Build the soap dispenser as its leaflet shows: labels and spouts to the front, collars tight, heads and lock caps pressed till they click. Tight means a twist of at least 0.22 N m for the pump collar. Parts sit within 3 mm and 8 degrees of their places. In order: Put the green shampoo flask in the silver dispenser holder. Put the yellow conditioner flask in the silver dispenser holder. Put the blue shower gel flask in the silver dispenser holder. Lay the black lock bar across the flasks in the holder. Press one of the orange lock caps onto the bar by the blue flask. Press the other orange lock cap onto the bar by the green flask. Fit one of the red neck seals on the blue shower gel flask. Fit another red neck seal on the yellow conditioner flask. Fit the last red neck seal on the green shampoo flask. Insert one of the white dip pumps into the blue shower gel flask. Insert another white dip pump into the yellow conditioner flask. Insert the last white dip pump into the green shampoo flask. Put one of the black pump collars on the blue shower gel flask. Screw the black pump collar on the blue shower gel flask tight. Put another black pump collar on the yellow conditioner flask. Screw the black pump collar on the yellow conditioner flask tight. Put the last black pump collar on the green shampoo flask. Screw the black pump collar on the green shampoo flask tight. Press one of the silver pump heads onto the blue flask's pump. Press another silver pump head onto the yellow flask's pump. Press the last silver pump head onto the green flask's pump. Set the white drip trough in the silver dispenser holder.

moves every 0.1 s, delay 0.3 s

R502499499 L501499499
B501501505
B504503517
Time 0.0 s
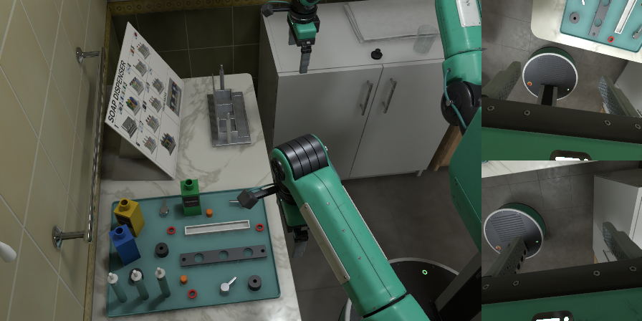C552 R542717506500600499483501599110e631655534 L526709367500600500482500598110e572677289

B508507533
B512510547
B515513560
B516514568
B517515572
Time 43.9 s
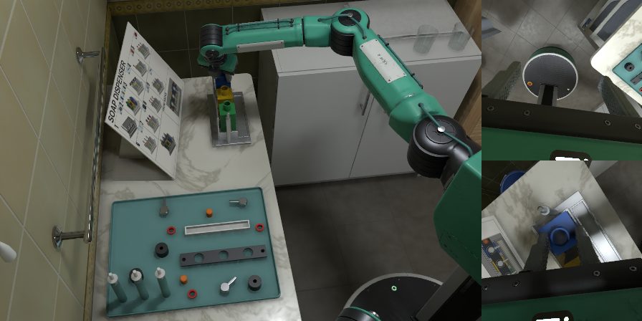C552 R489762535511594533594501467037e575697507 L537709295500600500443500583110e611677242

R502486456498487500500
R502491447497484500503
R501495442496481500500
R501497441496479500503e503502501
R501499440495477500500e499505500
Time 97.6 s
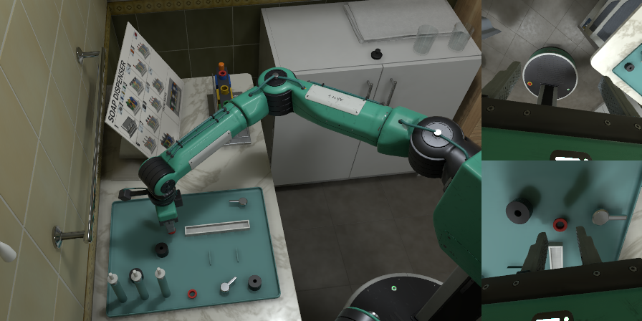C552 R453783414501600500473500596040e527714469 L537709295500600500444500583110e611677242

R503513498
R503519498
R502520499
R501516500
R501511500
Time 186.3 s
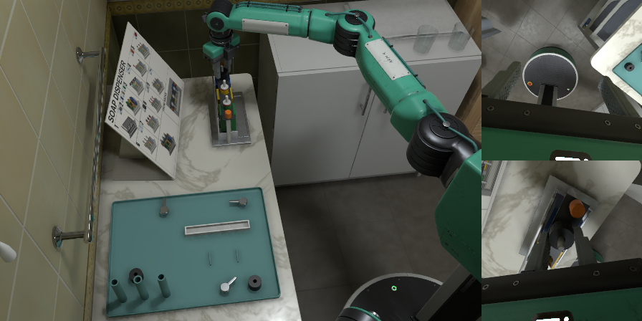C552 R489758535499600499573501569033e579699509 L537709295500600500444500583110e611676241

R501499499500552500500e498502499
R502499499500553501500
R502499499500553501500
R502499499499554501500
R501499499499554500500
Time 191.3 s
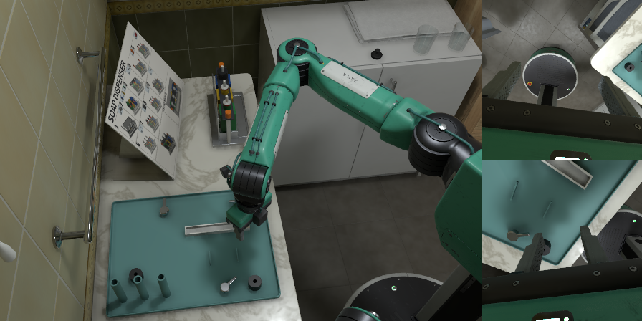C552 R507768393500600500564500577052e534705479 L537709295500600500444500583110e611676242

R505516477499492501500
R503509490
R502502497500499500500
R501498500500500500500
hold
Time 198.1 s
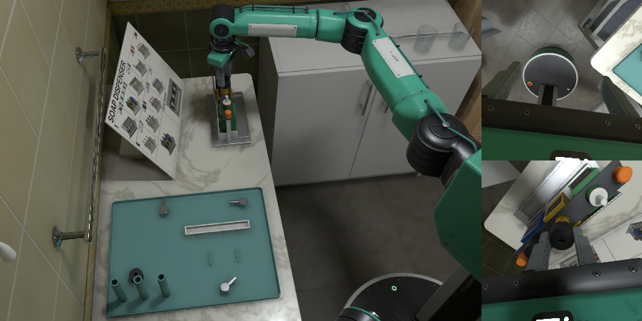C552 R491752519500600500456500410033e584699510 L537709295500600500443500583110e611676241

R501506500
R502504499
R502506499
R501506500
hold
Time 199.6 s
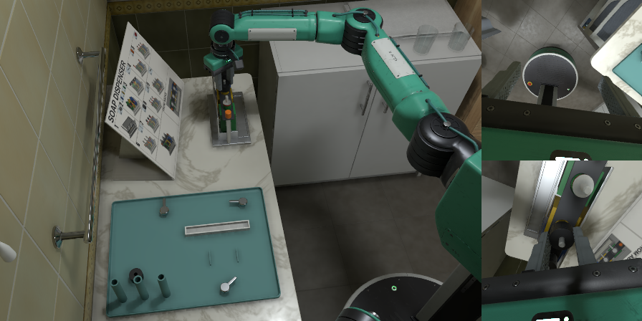C552 R491756519500600500412500452033e584699510 L537709295500600500444500583110e611676242

R501500500500549501500
R501500501500549501500
R501500501500550501500
R502500500500550501500
R502500500500549501500
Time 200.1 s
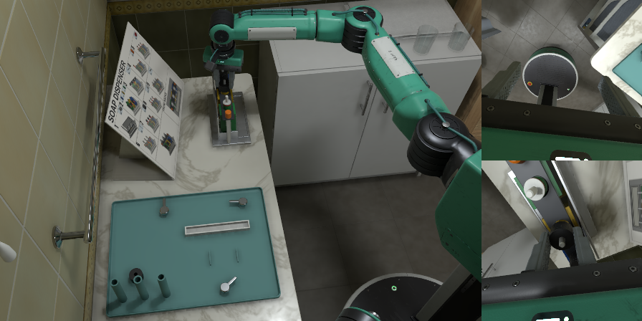C552 R490756519500600500407501536033e583697510 L537709295500600500444500583110e611676241

R501500500500549501500
R501500500500549501500
R501500500500549500500
R501500500501549500500
R501500500501549501500
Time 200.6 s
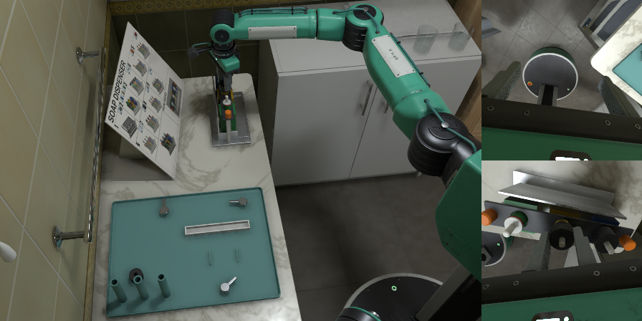C552 R491756519500600499469501595033e584696510 L537709295500600500444500583110e611676241

R502500500501549501500
R502500501500549501500
R502500501500549500500
R502500501500550500500
R502500500500550500500
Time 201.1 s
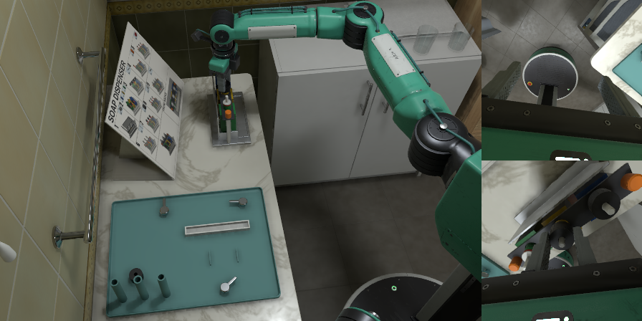C552 R490756519500600500552501585033e584694510 L538709295500600500443500583110e611676241

R502500500500550500500
R502500500500549500500
R502500500500549500500
R502500500500549500500
R502500499500549500500
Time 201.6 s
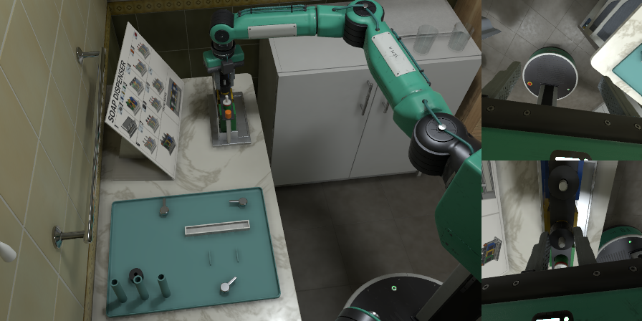C552 R490756519500600499599501513033e583692510 L537709295500600500444500583110e611676241

R502500499500549500500
R502500500500549500500
R502500500500549500500
R501500500500549500500
R501500500500548500500
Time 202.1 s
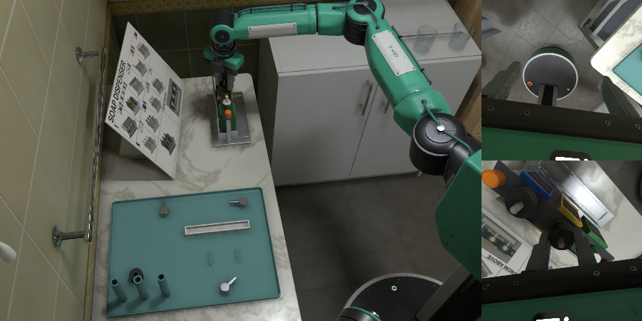C552 R491756519500600500574500433033e583690509 L538709295500600500444500583110e611676241

R501500500500534500500
hold
R501500500500503500500
hold
R501500500500501500514
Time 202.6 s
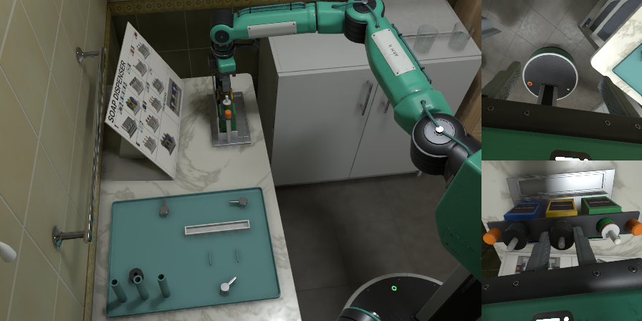C552 R491756519500600500519500402033e583689509 L538709295500600500444500583110e611676241

R501501499500501500506
R501503499501499500500
R502501500501481500500e499505500
R502499500500459500500
R502498500500447500500
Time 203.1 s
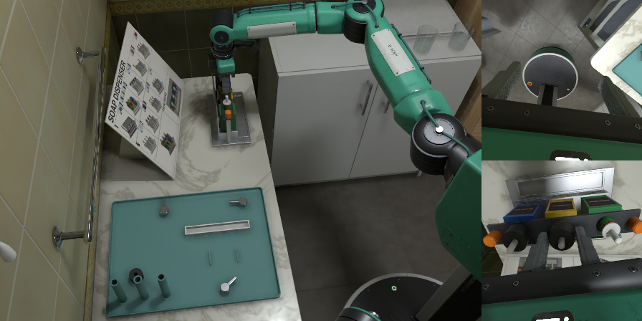C552 R490757519500600500519500402039e583689509 L537709295500600500444500583110e611676241

R501498500500444500500
R501498499500443499500
R501498499500443499500e497507500
R502498500500443500500
R502498500500443500500
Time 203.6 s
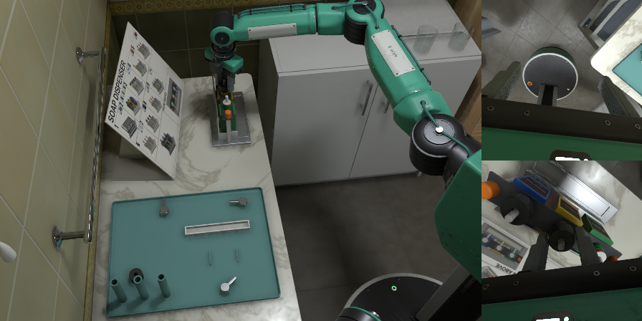C552 R490757519500600500588500452039e583690509 L537708295500600500443500583110e611676242

R502498500501442499500
R501498499501443499500
R501498499500443500500
R501498500500443500500e498505500
R502498500500442499500
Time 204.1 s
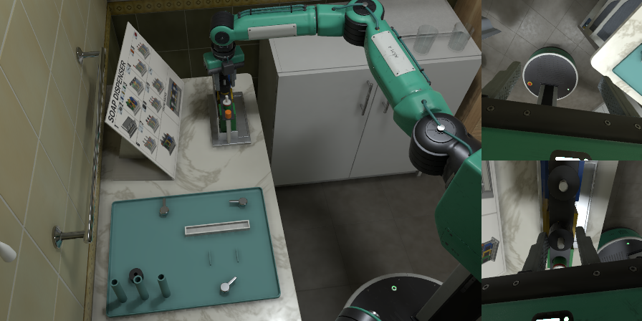C552 R491757519500600501586500551039e583691509 L537709295500600500444500583110e611676241

R501498500500442499500
R501498500500443499500
R501499500501443500500e498505500
R502499499501442500500
R502498499500442500500
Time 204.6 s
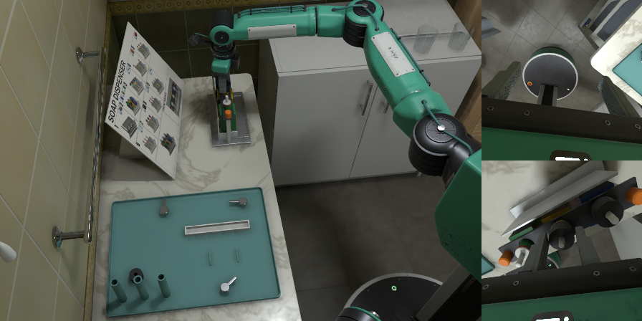C552 R490757519500600500500500600039e583692510 L537709295500600500443500583110e611676241

R502498500500443499500
R501498500500443499500
R501498500501442500500e497505500
R501498500500442500500
R502498500500443500500
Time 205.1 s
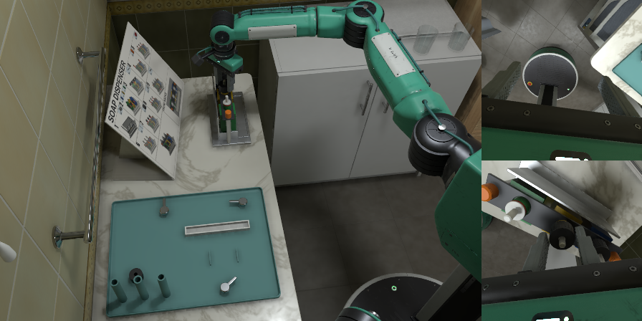C552 R491757519500600500414500552039e583693510 L537709295500600500444500583110e611676241

R502498500501443500500
R501498499501442500500
R501498499500443499500e497503499
R501498500500443499500
R501499500500444500500
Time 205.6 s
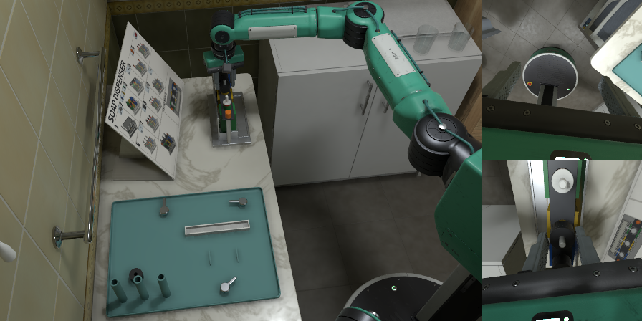C552 R491756519500600500412500452039e584694510 L537709295500600500444500583110e611676241

R502498500500461500500
R502498500500483500500
hold
R501499499500500500484
hold
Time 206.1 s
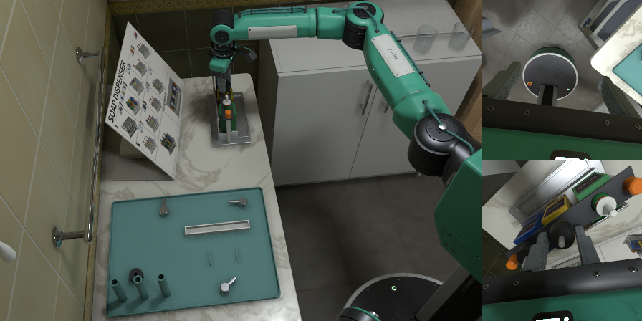C552 R491756519500600500470500405039e584694510 L537709295500600500444500583110e611676242

hold
hold
R502499500500502500500
R502499500500519501500
R502499500500541501500e499502500
R501499500500553501500
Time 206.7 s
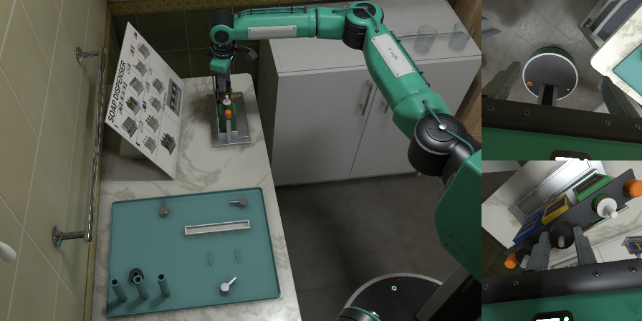C552 R490756519500600500470500405033e583694510 L537709295500600500444500583110e611676242

R501499500500557501500
R501499499500558501500
R501499499500557501500e497500499
R501499500500557501500
R501499500500558501500
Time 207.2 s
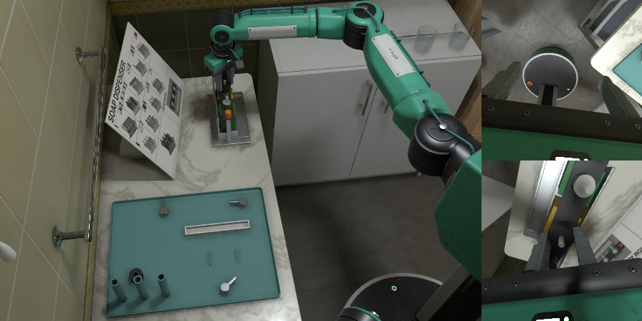C552 R491756519500600500411500455033e584694510 L537709295500600500444500583110e611676241

R501499500500558501500
R501499500500558502500e499500500
R501499500500557502500
R501499500500557502500
R501500500501558501500e498501500
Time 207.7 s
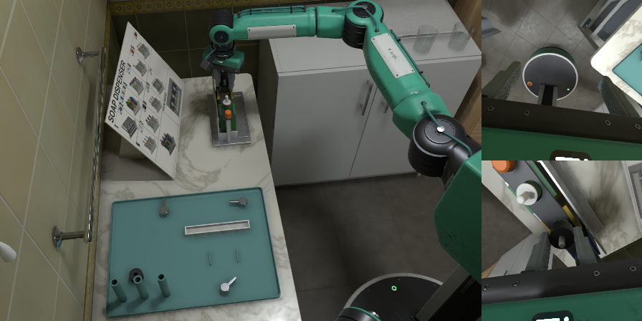C552 R491756519501600500416501554033e583693510 L537709295500600500444500583110e611677242

R501500500501558501500
R501500500501558501500
R502500501501558501500
R502500501501557501500
R502500501501558501500
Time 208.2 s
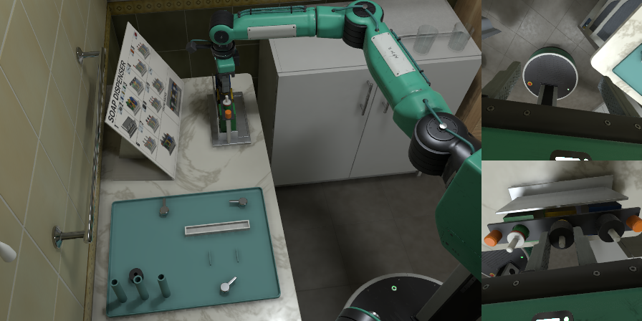C552 R490756519500600499503501600033e583693510 L537709295500600500444500583110e611676241

R502500500501558500500e497501499
R502500500500558500500
R502500500500557500500
R502500500500557500500
R502499500500557500500
